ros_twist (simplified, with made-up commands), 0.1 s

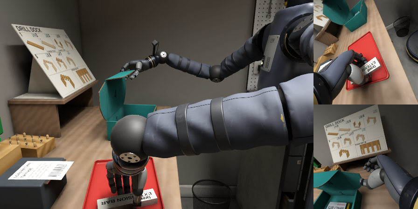R 688 -212 176, 21 80 -56, 98 -16 13, 31, tips 15 24 124, 21 70 125, 4 70 125, -12 70 122, -28 72 109. L 469 417 -2, 0 -1 -100, -46 89 -1, 32, tips 15 -26 123, 21 -72 125, 4 -72 125, -13 -72 122, -27 -74 109. Base. Camera 333 835 339, 19 -94 -27, -98 -20 0

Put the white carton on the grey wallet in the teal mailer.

right_twist: {linear: {x: 0.000, y: 0.000, z: 0.000}, angular: {x: 0.00, y: 0.00, z: 0.00}}
right_gripper: {position: 0.031}
right_thumb: {thumb_x: 0.000, thumb_y: 0.000, thumb_z: 0.000}
right_index: {index_x: 0.000, index_y: 0.000, index_z: 0.000}
right_middle: {middle_x: 0.000, middle_y: 0.000, middle_z: 0.000}
right_ring: {ring_x: 0.000, ring_y: 0.000, ring_z: 0.000}
right_little: {little_x: 0.000, little_y: 0.000, little_z: 0.000}
left_twist: {linear: {x: 0.000, y: 0.000, z: 0.000}, angular: {x: 0.00, y: 0.00, z: 0.00}}
left_gripper: {position: 0.017}
left_thumb: {thumb_x: 0.001, thumb_y: -0.015, thumb_z: -0.006}
left_index: {index_x: -0.004, index_y: 0.011, index_z: -0.002}
left_middle: {middle_x: 0.000, middle_y: 0.000, middle_z: 0.000}
left_ring: {ring_x: 0.000, ring_y: -0.012, ring_z: -0.004}
left_little: {little_x: 0.000, little_y: 0.000, little_z: 0.000}
cmd_vel: {linear: {x: 0.000, y: 0.000}, angular: {z: 0.00}}
